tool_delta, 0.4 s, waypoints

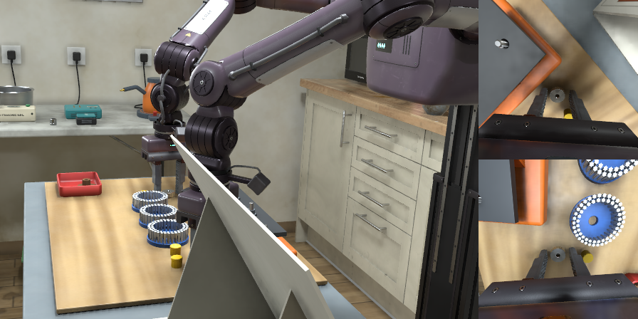R -136 407 1287, 0 100 0, -88 1 -47, 40. L -32 408 927, 0 100 0, -52 0 -85, 40. Base. Camera 435, 1 25 97, 100 -5 0

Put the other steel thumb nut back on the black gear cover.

R500500503500500500477 L501499502500500500475 B500500500
